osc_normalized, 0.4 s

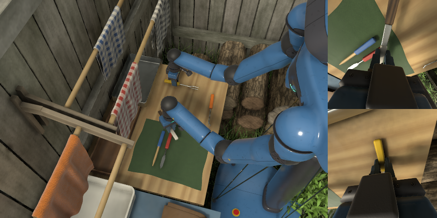R 585 -329 16, 0 0 -100, -4 -100 0, 17. L 524 -16 56, 0 0 -100, -72 -70 0, 17. Base. Camera 289 687 1423, 19 -50 -85, -96 -28 -5

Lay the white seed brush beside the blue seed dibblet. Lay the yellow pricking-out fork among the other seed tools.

[0.000, 0.000, 0.000, 0.000, 0.000, 0.000, 1.00, 0.036, 0.270, -0.002, 0.005, 0.004, -0.453, 1.00, 0.000, 0.000, 0.000]
